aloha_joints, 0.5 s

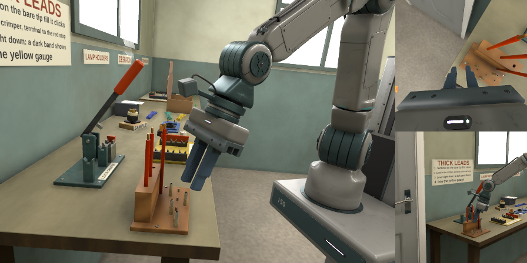R joints -30 10 -19 117 2 33 -9, 530 102 114, 35 4 -94, 32 -95 8, 20. Torso joints 385. Base. Camera 668 482 312, -33 -91 -26, -94 32 10
[-0.532, 0.179, -0.331, 2.045, 0.042, 0.574, -0.150, 0.18, 0.385, 0.000, 0.000, 0.000]

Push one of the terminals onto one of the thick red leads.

[-0.464, 0.248, -0.312, 2.067, 0.181, 0.475, -0.154, 0.18, 0.385, 0.000, 0.000, -0.001]
